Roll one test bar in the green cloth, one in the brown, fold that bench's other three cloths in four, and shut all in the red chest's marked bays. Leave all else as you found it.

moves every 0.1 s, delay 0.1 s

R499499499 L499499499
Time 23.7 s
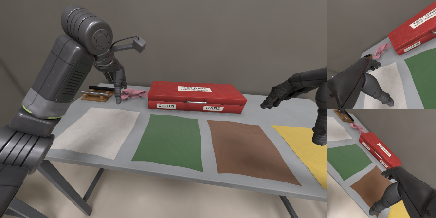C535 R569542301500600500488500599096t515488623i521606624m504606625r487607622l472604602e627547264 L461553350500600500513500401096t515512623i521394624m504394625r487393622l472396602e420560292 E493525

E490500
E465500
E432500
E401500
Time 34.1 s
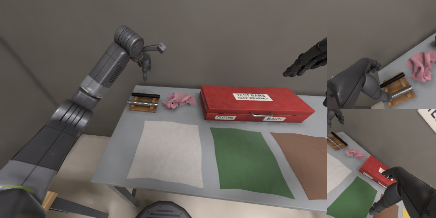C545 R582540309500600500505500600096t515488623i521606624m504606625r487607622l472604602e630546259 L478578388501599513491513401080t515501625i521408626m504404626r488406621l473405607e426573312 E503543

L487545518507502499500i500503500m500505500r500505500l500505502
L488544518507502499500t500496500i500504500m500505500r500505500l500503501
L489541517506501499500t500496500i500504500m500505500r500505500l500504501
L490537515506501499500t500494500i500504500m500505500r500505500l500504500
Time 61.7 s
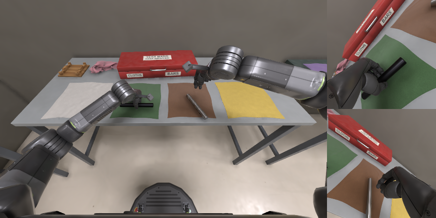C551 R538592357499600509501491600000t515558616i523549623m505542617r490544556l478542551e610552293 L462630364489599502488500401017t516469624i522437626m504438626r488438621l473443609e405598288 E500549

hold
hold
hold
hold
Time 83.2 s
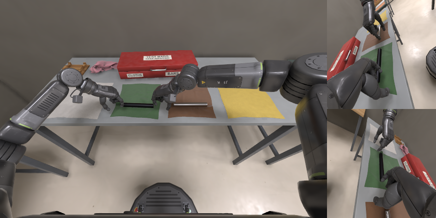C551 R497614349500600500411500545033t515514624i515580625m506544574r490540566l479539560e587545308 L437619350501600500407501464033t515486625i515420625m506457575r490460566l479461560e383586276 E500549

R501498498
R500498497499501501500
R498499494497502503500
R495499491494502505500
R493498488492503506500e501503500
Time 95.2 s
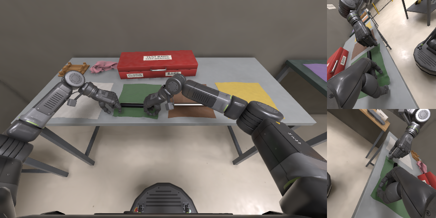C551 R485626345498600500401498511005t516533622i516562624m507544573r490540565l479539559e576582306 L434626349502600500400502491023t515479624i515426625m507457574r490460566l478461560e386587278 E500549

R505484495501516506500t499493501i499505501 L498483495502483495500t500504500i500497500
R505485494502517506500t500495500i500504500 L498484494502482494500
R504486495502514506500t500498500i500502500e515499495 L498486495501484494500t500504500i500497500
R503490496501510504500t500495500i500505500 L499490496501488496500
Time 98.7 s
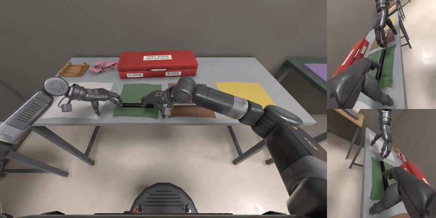C551 R487617342486599507412484545096t516488623i521604625m504606625r488606622l472604602e588582301 L433617346513599507413515453096t515512623i521399626m504394625r488393621l473399604e376585264 E500549

R502499495502513503500 L501499494502487497500l499497498
R502499495503515504500 L501500493502486497500
R502499495503516504500 L501500492503485496500
R502500495503516504500 L501500492504483496500
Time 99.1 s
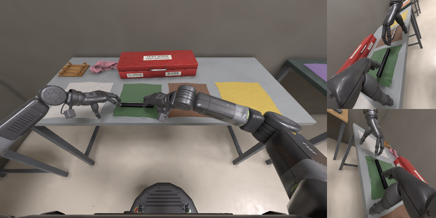C551 R487617341483598513424478562096t516488623i521604625m504606625r488606622l472604602e589587299 L433617344516598513424521438096t515512623i521399626m504394625r488393621l473399604e372583257 E500549

R502500494504517504500 L501499492505482496500
R502500494505517504500 L501499492505483496500
R501499495505517504500 L502500492505483496500
R501500495506516503500 L503500492505483496500
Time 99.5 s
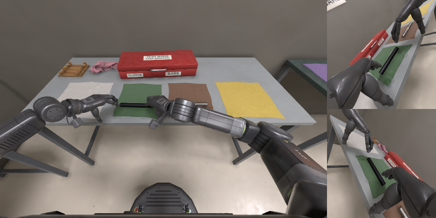C551 R488617340482595524444470577096t516488623i521604625m504606625r488606622l472604602e587595295 L433617341517595524445530422096t515512623i521399626m504394625r488393621l473399604e368579248 E500549

R501500496506515503500e488515493 L503500493506485497500e499504486
R502500496506514503500 L502500495506487497500
R501500497506512502500 L502500497506488497500
R500506498506510502500 L503505498507489498500
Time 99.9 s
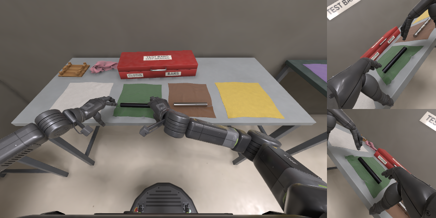C550 R488617339484592536464461584096t516488623i521604625m504606625r488606622l472604602e582603291 L433618339516592536464539415096t515512623i521399626m504394625r488393621l473399604e367580241 E500549

R499514499507509502500 L503513500508491498500
R498524500508509502500 L504523501508492498500
R496531501509508503500e492519483 L504532501509492498500
R496532500509506502500e493516484 L504533500508493498500
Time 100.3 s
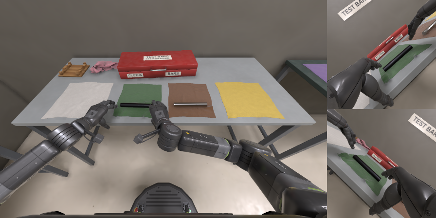C550 R487625339486587548477450584096t516488623i521604625m504607625r488606622l472604602e578610286 L435625340513586549477551417096t515512623i521399626m504394625r488393621l473399604e375596234 E500549

R497527500507504501500 L504527500506495499500
R499517500504502501500 L504517501504497500500
R500507500 L502507501
hold
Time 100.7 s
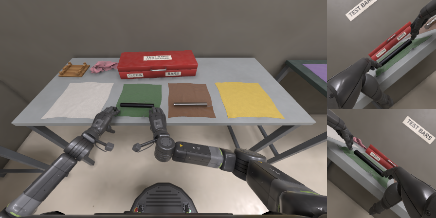C550 R486635340487582556483443580096t516488623i521604625m504606625r488606622l472604602e575616281 L436635340511582556484558420096t515512623i521399626m504394625r488393622l473399604e388611225 E500549

hold
R501500501
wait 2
R502499502 L502499501
hold
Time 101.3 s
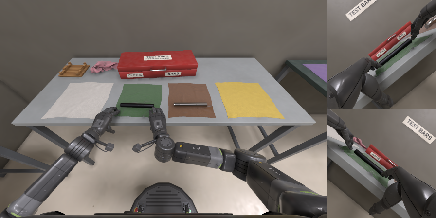C550 R486635340487582556483443580096t516488623i521604625m504607625r488606622l472604602e575616280 L435635340511582556484557420096t515512623i521399626m504394625r488393622l473398604e388612225 E500549

hold
hold
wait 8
R501502501 L501501500
R500505501 L501504501
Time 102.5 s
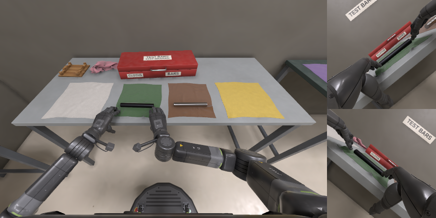C550 R486635340487582556483443580096t516488623i521604625m504607625r488606622l472604602e575616280 L436635341511582556484557420096t515512623i521398625m504394625r488393622l473398603e388612225 E500549

R500508501 L501507501
R500509500 L501508501500501500500
R501508500500501500500 L501507501
R501506501 L500505501
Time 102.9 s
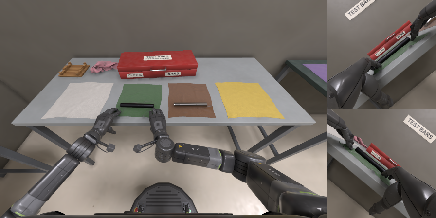C550 R486639340488582556483443580096t516488623i521604625m504607625r488606622l472604602e575617279 L436638341512582556483557420096t515512623i521398625m504394625r488393622l473398603e389613225 E500549

hold
R501501500 Li500496499
R501501499500500500500 L501500499i500496499
R501501498501500500500 L501500498500500500500
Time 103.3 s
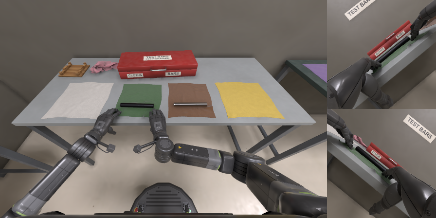C550 R486640341488582556483442580096t516488623i521605624m504607625r488606622l472604602e574617279 L436639341512582556483558420096t515512623i521395625m504394625r488393622l472397603e390613225 E500549

R501501495i500501500 L501500496501500500500i500499500
R501501493501500500500 L501500493502500500500
R500501492502500501500m500499501e502501498 L501500491502500499500
R500500490503500501500m500498501 L501500490503500499500
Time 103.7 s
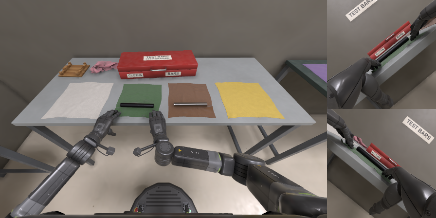C550 R486640338488581558483441579096t516488623i521607624m504608625r488606622l472604602e575618277 L436640338512581558483559421096t515512623i521394624m504393625r488393622l472397603e391614222 E500549

R501500489503500501500m500497501 L501501490503500500500i500501500
R501501489502500501500i500499500 L501501489503500500500
R501501489502500500500m500498500 L502501489503500499500
R500501488503500500500 L501501489503500499500
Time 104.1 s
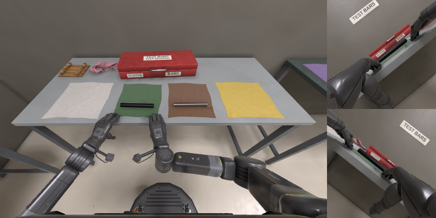C550 R486640334487578561484437576096t516488623i521606624m504607626r488606622l472604602e575619275 L436640334513578561484563424096t515512623i521395624m504393625r488393622l472397603e394615215 E500549

R500502489503500501500 L501501489502500500500
R501502490502500501500m500498500 L501500490502500500500
R501501492502500500500 L501500492502500500500
R501501493502500500500m500497500 L501501493502500500500
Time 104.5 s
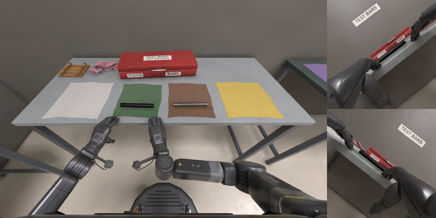C550 R486641328486575565484434573096t516488623i521606624m504606625r488606622l472604602e576622272 L436641329514575565484566427096t515512623i521395624m504394625r488393622l472397603e398615208 E500549

R501501495m500498500 L501501495
R501500498m500499500 L501500498
R501500500500500501500 L501499500
L501500501500500500500
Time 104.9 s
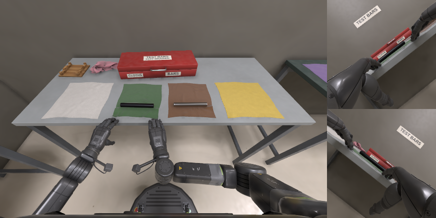C550 R485641327486574566484433573096t516488623i521606624m504606625r488606622l472604602e576622271 L436641327514574565484567427096t515512623i521395624m504394625r488393622l472397603e399615206 E500549

hold
hold
hold
Rm500500501
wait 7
Rm500499499
hold
hold
hold
hold
hold
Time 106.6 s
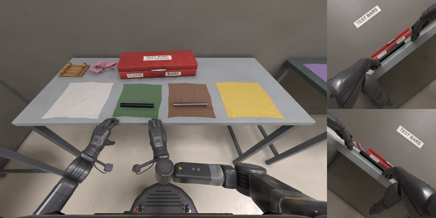C550 R486641327486574566485433573096t516488623i521606624m504606625r488606622l472604602e576622271 L436641327514574565484567427096t515512623i521395624m504394625r488393622l472397603e399615205 E500549

Rm499500501
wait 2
R500495504499500500500 L501495504
R500489508498500499500e499495509 L501489507499499500500
R499486512498500499500m501500500e499493513 L501486511498499500500
R499487515497499499500 L502488514497500501500
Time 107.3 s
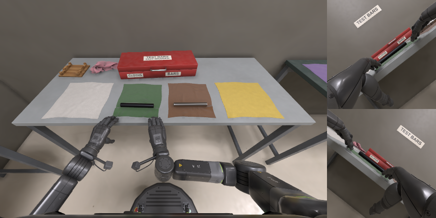C550 R485638329486575564484434574096t516488623i521606624m503606626r488606622l472604602e575621272 L436638329513575565485566427096t515512623i521395624m504394625r488393622l472397603e398615207 E500549

R500492520495500499500 L502492521495500501500
R501496524494500499500 L501495527494500501500
R502498523494500499500 L500498527494500501500e482494537
R502499519495500499500 L500499522495500501500
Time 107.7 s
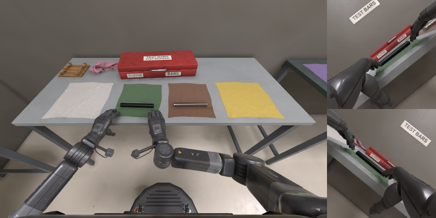C550 R485636337487580559483440578096t516488623i521606624m504606626r488606622l472604602e574618278 L436635338512580559484561422096t515512623i521395624m504394625r488393622l472397603e392614219 E500549

R501501512 L501501513497500501500
R501504504 L501503505
R501507501 L501507501
R501509500 L501508500
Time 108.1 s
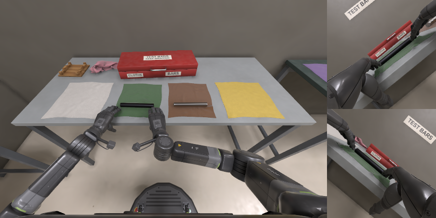C551 R485637341488582556482443580096t516488623i521606624m504606626r488606622l472604602e574617280 L436637343512582556484557420096t515512623i521395624m504394625r488393622l472397603e388612228 E500549

R501508500e500500500 L501508500
R501506500 L501506501
R501503501 L501503500
hold
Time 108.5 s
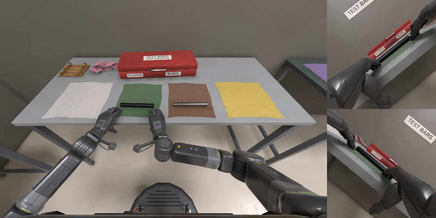C550 R485640342488582557482442580096t516488623i521606624m504608625r488606622l472604602e574617280 L436640343512582557484558420096t515512623i521394624m504393625r488393622l472397603e390614227 E500549

R501502500
Rm500497500 L501501501
Lm500503500
hold
Rm500496501
Ri500498500 Lm500503501
Ri500497501m500495501 Li500502500
Ri500496501 Li500504501m500504501
Ri500494502 Li500505501
Ri499492502m500495501 Li500506502m500504501
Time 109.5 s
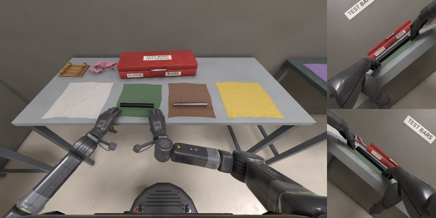C550 R485640342488581557483442579096t516488623i521605624m504607625r488606622l472604602e574617280 L436640343512581557484558420096t515512623i521395624m504393625r488393622l472397603e390614227 E500549

Ri499491502 Li500508502
Ri499490503 Li500509503
Ri500489503m500496501 Li500511503
R501503500i500488503 Li500512503m501503501
Ri500488503
Lm500501501
Rm499499501
hold
Lm500500499
Rm500499500
Rm501500500 Lm500499499
hold
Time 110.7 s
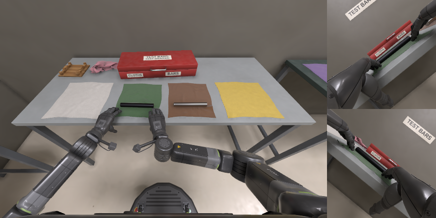C550 R485639342488581558483441579096t516488623i521602625m504605626r488606622l472604602e574617280 L436639343512581557484559421096t515512623i521398625m504395625r488393622l472397603e391614227 E500549

Rm500501499 Lm500499500
Rm500501499 Lm500499500
hold
Ri501489502m500501500
R501505500 L500504500
R501506499 L500505500
R501506497 L501505498
R501505495 L501505496
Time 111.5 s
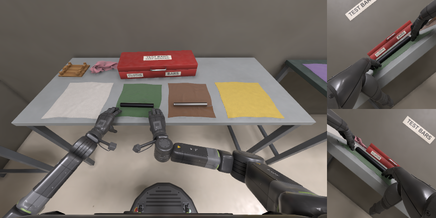C550 R485640342488581558483441579096t516488623i521603625m504607625r488606622l472604602e573617280 L436639343512581558484559421096t515512623i521398625m504394625r488393622l472397603e390614227 E500549

R501505492i500488503 L500505493
R501505490 L500504490
R501504489 L501504489
R501504489 L501504489
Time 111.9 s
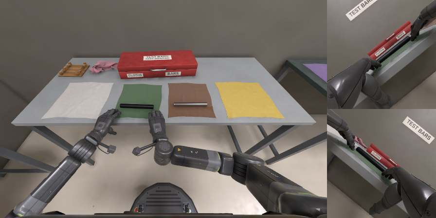C550 R485640338488581558483441579096t516488623i521604624m504607625r488606622l472604602e574618278 L436640340512581558484559421096t515512623i521397625m504394625r488393622l472397603e391614224 E500549

R501504491 L500504491
R501504493 L500504494
L501504497
hold
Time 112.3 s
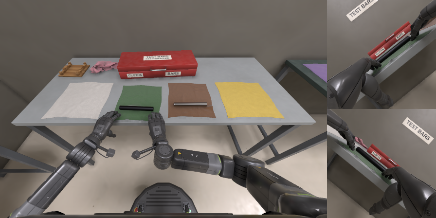C550 R485640335488581557483441579096t516488623i521604625m504607625r488606622l472604602e574619277 L436640337512581558484559421096t515512623i521396625m504394625r488393622l472397603e391614220 E500549

Ri499487503
L500504500
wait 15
Ri500487503
hold
hold
hold
hold
hold
hold
R501505498 L501504498
R501504496 L500504496
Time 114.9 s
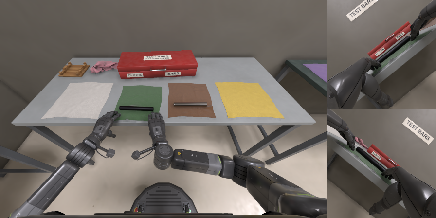C550 R485640335488581557483441579096t516488623i521604625m504607625r488606622l472604602e574619276 L436640337512581558484559421096t515512623i521396625m504394625r488393622l472397603e391614220 E500549

R502504494i500487503 L500504494
R502504492 L500504492
R501504490e501500498 L501504490
R501504489 L501503489
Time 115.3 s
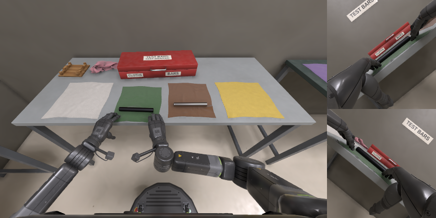C550 R485640333488581557483441579096t516488623i521604625m504607625r488606622l472604602e574620275 L436640334512581558484559421096t515512623i521396625m504394625r488393622l472397603e391613218 E500549

R501504490 L501503488
R501504490 L500503488
R501504490 L500503489
R501504491 L501503491
